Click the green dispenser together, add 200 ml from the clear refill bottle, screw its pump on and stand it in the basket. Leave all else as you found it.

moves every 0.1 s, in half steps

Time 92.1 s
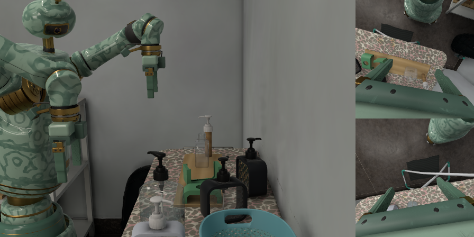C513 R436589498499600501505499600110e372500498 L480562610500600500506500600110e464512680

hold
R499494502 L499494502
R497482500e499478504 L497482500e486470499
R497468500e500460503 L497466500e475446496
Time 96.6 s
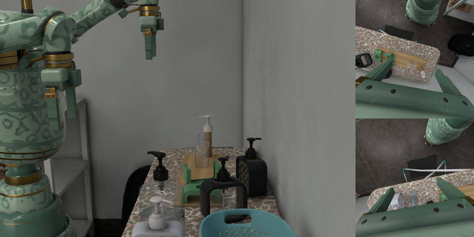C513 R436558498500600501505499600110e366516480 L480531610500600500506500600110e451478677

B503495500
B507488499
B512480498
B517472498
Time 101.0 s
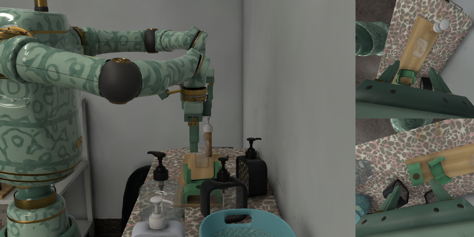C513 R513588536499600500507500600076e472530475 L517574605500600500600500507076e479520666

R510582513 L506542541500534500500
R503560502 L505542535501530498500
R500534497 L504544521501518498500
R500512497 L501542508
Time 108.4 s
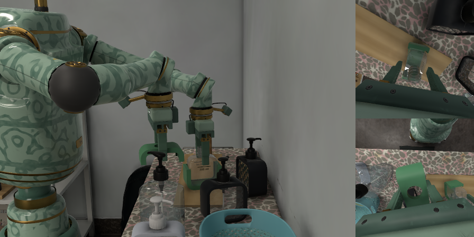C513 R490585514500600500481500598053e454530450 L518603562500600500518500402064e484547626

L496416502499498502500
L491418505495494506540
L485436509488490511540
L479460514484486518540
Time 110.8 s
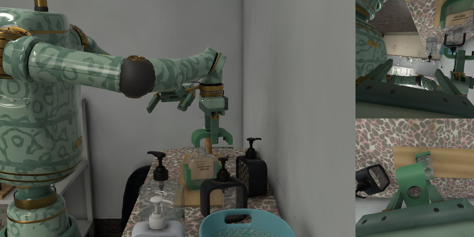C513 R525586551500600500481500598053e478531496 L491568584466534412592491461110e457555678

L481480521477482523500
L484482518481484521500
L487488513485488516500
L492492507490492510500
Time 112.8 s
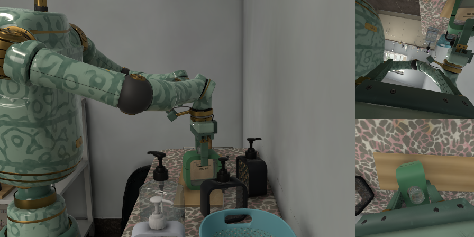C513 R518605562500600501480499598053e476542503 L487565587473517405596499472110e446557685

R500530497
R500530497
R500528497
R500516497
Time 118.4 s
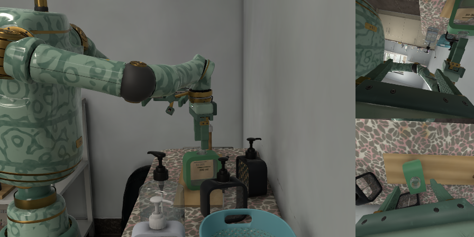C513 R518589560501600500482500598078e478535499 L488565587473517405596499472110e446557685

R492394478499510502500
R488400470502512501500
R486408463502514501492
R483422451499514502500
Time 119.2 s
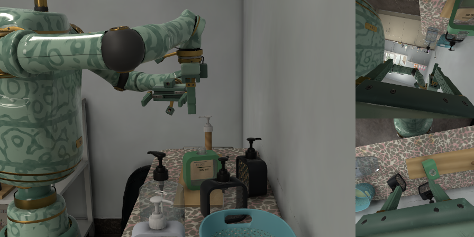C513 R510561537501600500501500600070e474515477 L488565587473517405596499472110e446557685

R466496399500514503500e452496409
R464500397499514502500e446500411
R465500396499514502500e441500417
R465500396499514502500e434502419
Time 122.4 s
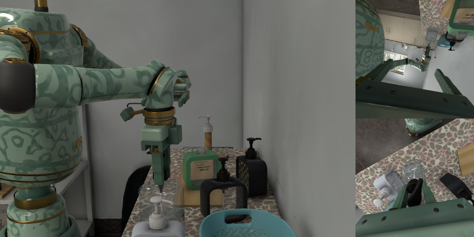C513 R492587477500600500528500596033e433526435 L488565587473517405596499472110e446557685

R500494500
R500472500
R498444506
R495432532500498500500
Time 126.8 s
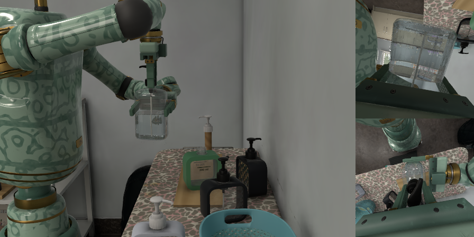C513 R483549572500600500501500600033e478499499 L479567565475517405597499475096e450565676

R499496502501386496500 L494500501
R502498501500382497500
R500496500500384497500e506548515
R498496499499386494500 L496500502501502498500
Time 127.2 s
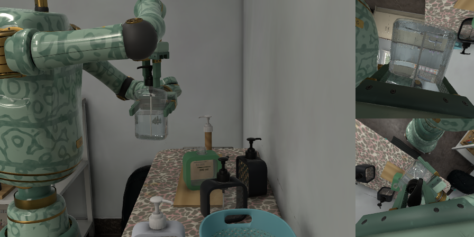C513 R483549573499600501425498566033e480511501 L478567565473517405596500473096e451565675

R498496499499386494500
R498498499499386494500e501516508
R500498497498386493500e501500506
R500496497498386493500e500492503
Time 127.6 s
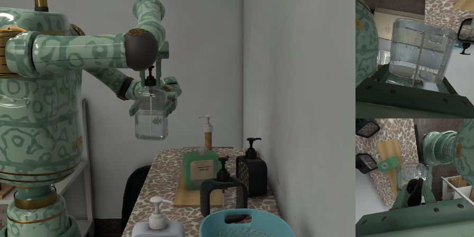C513 R482549573499600502401499489033e480517503 L479568565473517405596500472095e451565675

R498496496498386493500e500490500
R499496494498386493500e500490500
R499496494498386493500e500492500
R502496494498386493500e500492500
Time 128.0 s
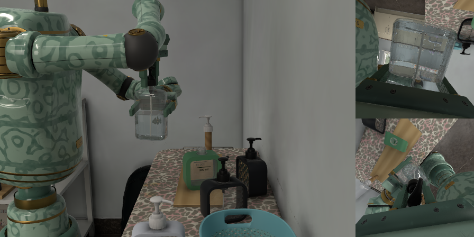C513 R481549573498600502442500419033e480517503 L479568565473517405596500472095e451565675

R502496494499386492500e500492497
R502496494499386492500e500492497
R503496492499386492500e500488497
R505496494499390492500e499488494
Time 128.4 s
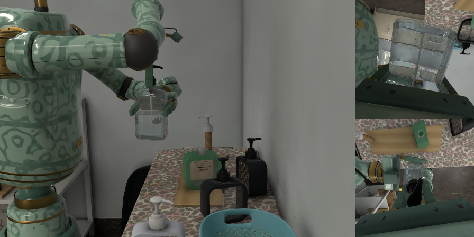C513 R481549572498600501521502402033e480517502 L479568565473517405596500472095e451565675

R505496494499408494500e500496497
R504498495499430494540e500494500
R504498498499460494540
R501498498498486496540
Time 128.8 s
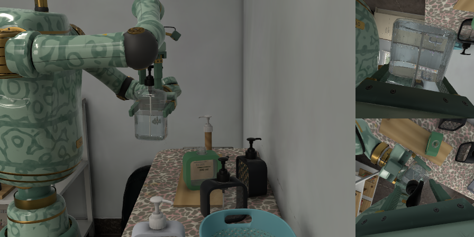C513 R482549572499600501560501420076e480516502 L478568565473517405596500472095e451565675

R498500499498498499530
L500496500
hold
R499498502500508500500
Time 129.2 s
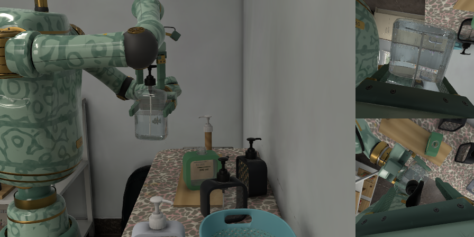C513 R482549571500600500560500420103e480516502 L478568565473517405596500472095e451565675

R499498502500548500500
R499498502500588500500
R499498502499608502500
R499498502499612502500
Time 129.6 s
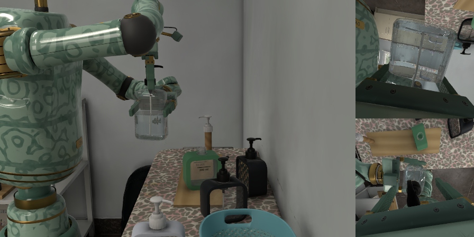C513 R482549572500600500500500400103e479508500 L478568565473517405596500472095e451565675

R499498502500614503500e492454491
R499498502500614503500
R499498502500612503500
R499498502499612502500
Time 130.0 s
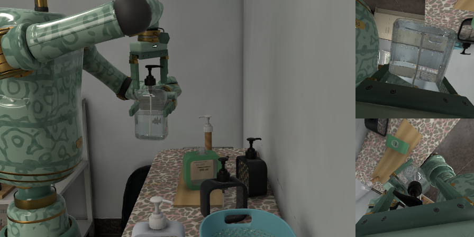C513 R482549572500600500426500433103e477497499 L478568565473517405596500472095e451565675

R499498502500612503500
R499498502500612503500
R499498502499612504500
R497500500499612504500
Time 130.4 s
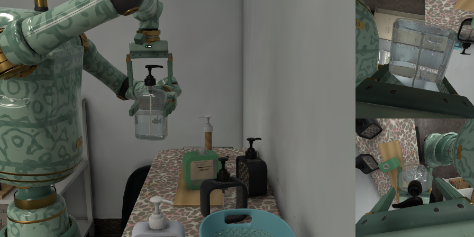C513 R482549572500600500401500510103e473486500 L478568565473517405596500472095e451565675

R499500502500612503500
R499498502499608502500
R499498502499590502500
R499498502499566502500
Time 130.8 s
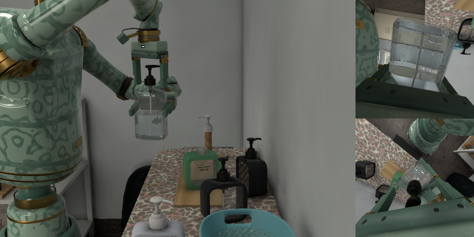C513 R483549572500600500432500573103e468475503 L478568565473517405596500472095e451565675

R498500499502536501500
R498500499
R498498499500502500500
R499498502500500500460
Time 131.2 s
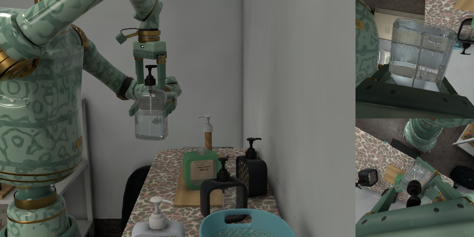C513 R483549572500600500441500581103e467474504 L478568565473517405596500472095e451565675

R499498502500500500460
R498500499500498500460
R498500499500498500460
R497500500500500500466
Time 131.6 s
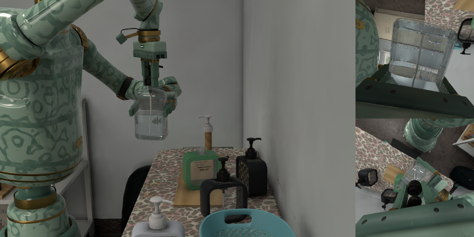C513 R483549572500600500440500580033e467474504 L478568565473517405596499472095e451565675

R497498500
hold
hold
R498498499501454498500
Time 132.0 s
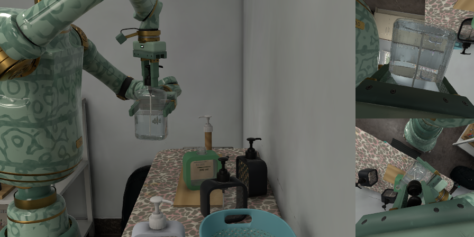C513 R483549572500600500438500578033e467474504 L478568565473517405596499472095e451565675

R500498500501408498500
R501498498500388497500
R501498498500388497500
R500498497500388497500
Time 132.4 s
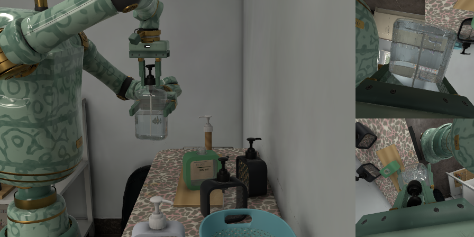C513 R483549572500600501400500508033e472484500 L478568565473517405596500472095e451565675

R500498497500386497500
R501498496501386496500
R502498497499388494500
R502498497499388494500
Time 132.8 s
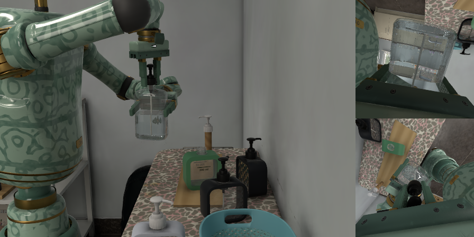C513 R482549572499600501427500432033e477495499 L479568565473517405596500472095e451565675

R502498497499388494500
R502498497499388494500
R502498497498390493500
R504498498498402493500e507542511
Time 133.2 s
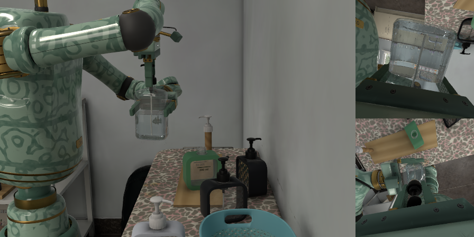C513 R482548572499600501499501400033e479506500 L479568565473517405596500472095e451565675

R504498498499422494540
R505498497498454496540
R501498498498484496540
R497498500500498497531
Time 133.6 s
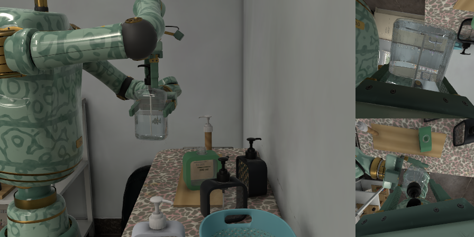C513 R483548572500600500528500404073e480511501 L478568565473517405596500472095e451565675

hold
hold
hold
hold
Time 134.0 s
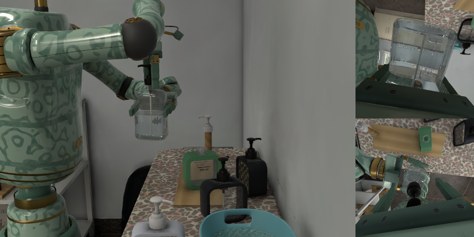C513 R483548572500600501527501404103e480510501 L478568565473517405596500472095e451565675

R497500500498508499500
R497500500499546502500
R497498500499588502500e495462493
R499498502500610503500
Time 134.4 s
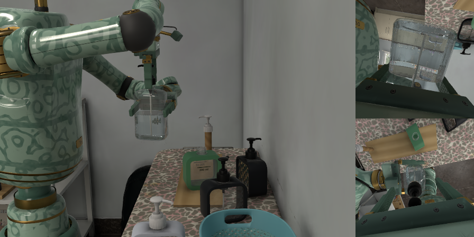C513 R483548572500600500485500401103e479506500 L478568565473517405596500472095e451565675

R499498502500612503500
R499498502500612503500
R497498500499612502500
R497498500499612504500
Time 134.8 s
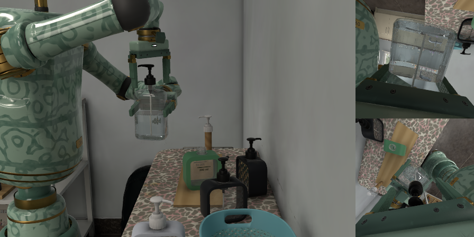C513 R483548572501600500416500445103e476494499 L478568565473517405596500472095e451565675

R497498500499612504500
R497498500500612503500
R497498500499612502500
R497498500499612502500
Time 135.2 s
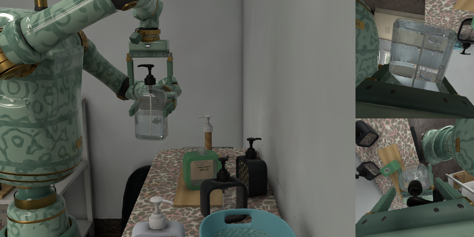C513 R483548572500600500403500525103e472483501 L478568565473517405596500472095e451565675

R499500502500612503500
R499500502500612503500
R497498500500610503500
R497498500499592502500
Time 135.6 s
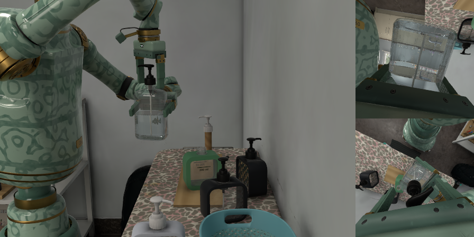C513 R483548572500600500452500588103e466472504 L478568565473517405596500472095e451565675

R497500500499566502500
R500498500500536500500
R498498499500512500500
hold
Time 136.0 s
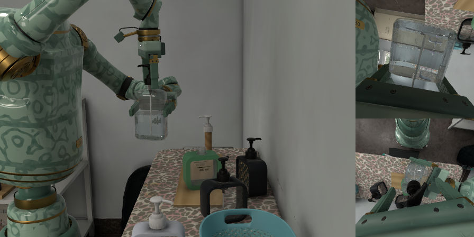C513 R483548572500600500473500596103e463468506 L478568565473517405596500472095e451565675

R497500500500498500460
R500500500500498500460
R500500500500500500460
R498498499500500500460
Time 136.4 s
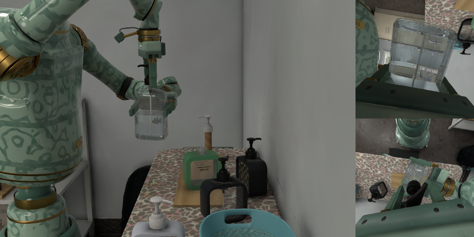C513 R483548572500600500473500596041e463469506 L478568565473517405596500472095e451565675

R497498500500500500466
hold
hold
hold
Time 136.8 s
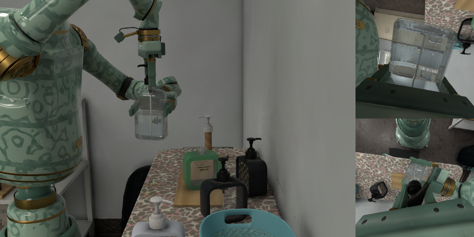C513 R483548572501600500473501596033e463469507 L478568565473517405596499472095e451565675

R498498499502454501500
R498498499501408498500
R498498499501390498500
R500496497501390498500
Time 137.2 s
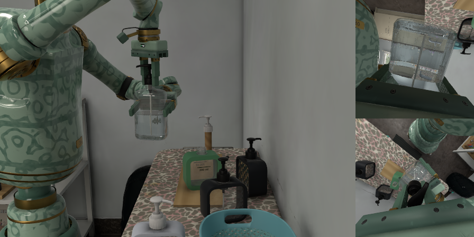C513 R483548572500600500421500562033e468476503 L478568565473517405596499472095e451565675

R500496497501388498500
R500496497500388497500
R501496498500388497500
R501496498498388496500
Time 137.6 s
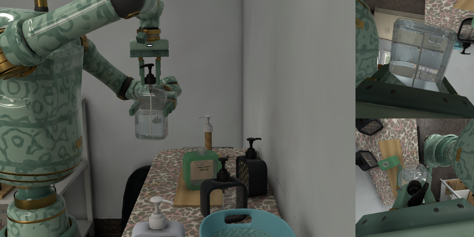C513 R482548572499600501401499484033e474487500 L478567565473517405596500472095e451565675

R502496497499388494500
R501496496499390494500
R504496495499390494500
R502496497499388494500
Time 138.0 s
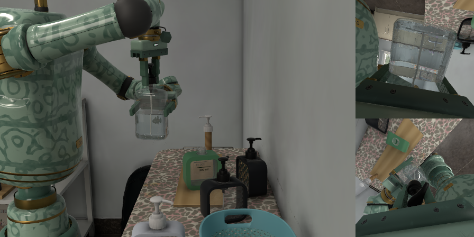C513 R482548572498600501445500417033e477498499 L479567565473517405596500472095e451565675

R502496497499388494500
R502496497501394493500
R504496495499420494500
R504494498499452494500
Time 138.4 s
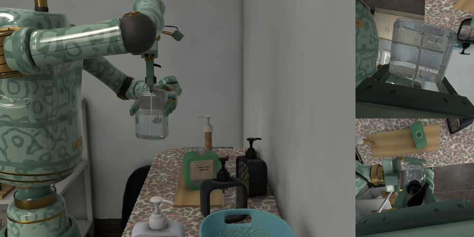C513 R482548572498600501509501400033e479507500 L479568565473518405596501472095e451565675

R504492498499478494500
R501490498
R501490498
hold
